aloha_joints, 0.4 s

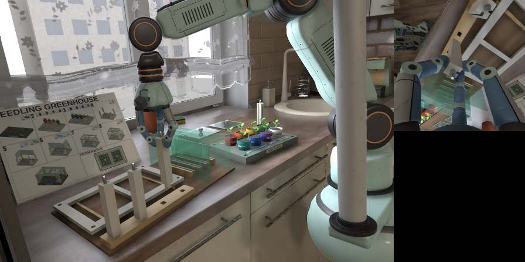R joints -55 22 82 -5 73 46, 310 425 190, 0 0 -100, 98 18 0, 14, tips 0 -28 147, 7 5 148, -8 5 147. Torso joints 304. Base. Camera -236 773 397, 72 -63 -28, -67 -74 -7
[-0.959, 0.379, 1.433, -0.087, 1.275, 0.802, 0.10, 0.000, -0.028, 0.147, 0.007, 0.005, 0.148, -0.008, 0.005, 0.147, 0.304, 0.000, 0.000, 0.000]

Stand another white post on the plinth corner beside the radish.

[-0.875, 0.187, 1.515, -0.078, 1.382, 0.553, 0.00, 0.000, -0.014, 0.141, 0.003, -0.005, 0.144, -0.004, -0.005, 0.144, 0.304, 0.000, 0.000, 0.000]
